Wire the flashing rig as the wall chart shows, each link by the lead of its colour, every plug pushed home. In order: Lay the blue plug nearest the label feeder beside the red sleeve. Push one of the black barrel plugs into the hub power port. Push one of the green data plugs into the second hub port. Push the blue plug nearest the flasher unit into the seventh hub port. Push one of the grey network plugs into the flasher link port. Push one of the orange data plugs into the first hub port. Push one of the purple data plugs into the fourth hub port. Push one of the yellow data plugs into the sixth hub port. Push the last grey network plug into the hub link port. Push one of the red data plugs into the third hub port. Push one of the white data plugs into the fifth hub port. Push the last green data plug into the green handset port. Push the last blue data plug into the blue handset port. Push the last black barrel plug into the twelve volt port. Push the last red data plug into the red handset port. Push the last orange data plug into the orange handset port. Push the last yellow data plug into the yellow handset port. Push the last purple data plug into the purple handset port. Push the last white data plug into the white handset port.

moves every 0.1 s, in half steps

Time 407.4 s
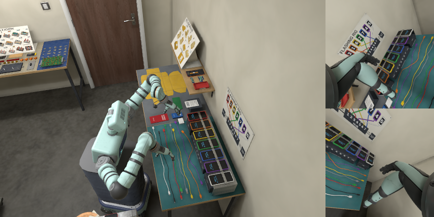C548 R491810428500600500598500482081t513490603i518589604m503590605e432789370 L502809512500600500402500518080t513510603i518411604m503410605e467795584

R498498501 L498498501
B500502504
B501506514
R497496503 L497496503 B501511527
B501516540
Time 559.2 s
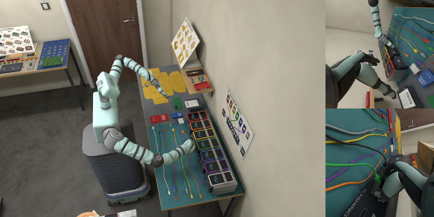C548 R545902505550586510472505596005t516526590i515550591m505538553e477839439 L490842592559581508464517592080t513510603i518411604m503410605e399797650

hold
R507496502
hold
hold
R504498501t497517490
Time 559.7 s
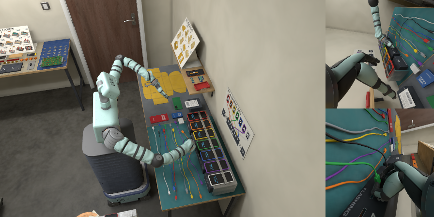C548 R545902506550586510472505596005t516526590i515550591m505538553e477839439 L490842592559581508464517592080t513510603i518411604m503410605e398797650

hold
hold
hold
hold
R506496504
hold
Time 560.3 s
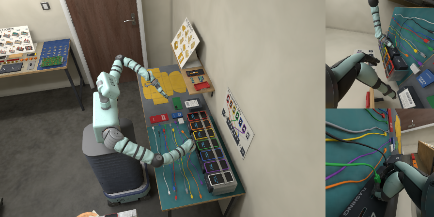C548 R546902505550586510472505596005t515526590i515550591m505538553e477839439 L490842592559581508464517592080t513510603i518411604m503410605e398797650

R506498504
R506498504
R506496504
hold
hold
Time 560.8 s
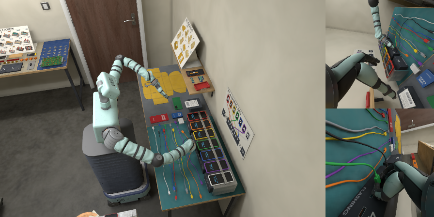C548 R546902506550586510472505596005t515526590i515550591m505538553e477839440 L490842592559581508464517592080t513510603i518411604m503410605e399797650

R501496504
R499498503t499513494i503487493
Rt499505498i501495498
Rt500499500i500501500
Rt500498500
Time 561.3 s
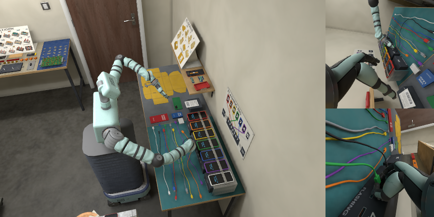C548 R546902506551586510472505596007t515525591i515550591m505538553e477839439 L490842592559581508464517592080t513510603i518411604m503410605e398797650

Rt500498500i500503500
Rt499497500
R498496501t499496500i499504500
Rt499496500
hold
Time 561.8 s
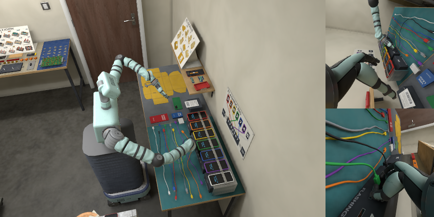C548 R546902506551586510472505596014t515520590i515555592m505538553e477839440 L490842592559581508464517592080t513510603i518411604m503410605e398797650

Ri500501500
Rt498498500
Rt498499500
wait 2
R494498494503502497500
R487498492506504494500t498500499
R485496493510504492500t499501500
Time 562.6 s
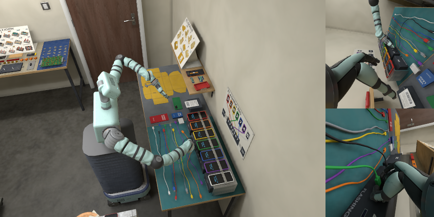C548 R545902505554584512474503597015t513519590i515555592m505538553e476840437 L491842592559581508464517592080t513510603i518411604m503410605e398797650

R484496491511504494500t501503500i500501500m500499504
Rm500500505
Rm500500506
Rm500500505
Rt500502500i500497500m500500505
